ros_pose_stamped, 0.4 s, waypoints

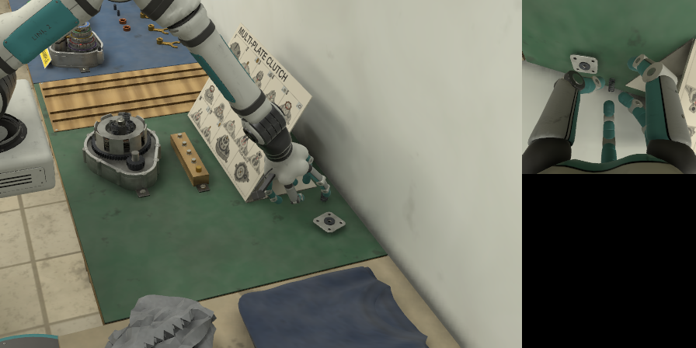R 688 -118 899, 47 17 -86, 34 87 36, 31, tips 0 -23 147, 52 -17 153, 14 19 146, -14 19 147, -57 -18 155. Base. Camera 62 -1268 1859, 34 74 -58, 92 -38 6
pose: {position: {x: 0.6879, y: -0.1175, z: 0.8988}, orientation: {x: 0.215, y: 0.941, z: 0.140, w: 0.219}}
gripper: {position: 0.0306}
thumb: {thumb_x: 0.0000, thumb_y: -0.0232, thumb_z: 0.1467}
index: {index_x: 0.0525, index_y: -0.0168, index_z: 0.1526}
middle: {middle_x: 0.0136, middle_y: 0.0188, middle_z: 0.1463}
ring: {ring_x: -0.0139, ring_y: 0.0188, ring_z: 0.1467}
little: {little_x: -0.0574, little_y: -0.0185, little_z: 0.1546}
base: {forward: 0.0000, left: 0.0000, turn_left: 0.000}

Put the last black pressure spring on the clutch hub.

pose: {position: {x: 0.7353, y: -0.0897, z: 0.8809}, orientation: {x: 0.197, y: 0.956, z: 0.105, w: 0.192}}
gripper: {position: 0.0307}
thumb: {thumb_x: 0.0000, thumb_y: -0.0235, thumb_z: 0.1467}
index: {index_x: 0.0253, index_y: -0.0082, index_z: 0.1470}
middle: {middle_x: 0.0136, middle_y: 0.0190, middle_z: 0.1463}
ring: {ring_x: -0.0138, ring_y: 0.0190, ring_z: 0.1467}
little: {little_x: -0.0339, little_y: -0.0104, little_z: 0.1522}
base: {forward: 0.0000, left: 0.0001, turn_left: 0.000}
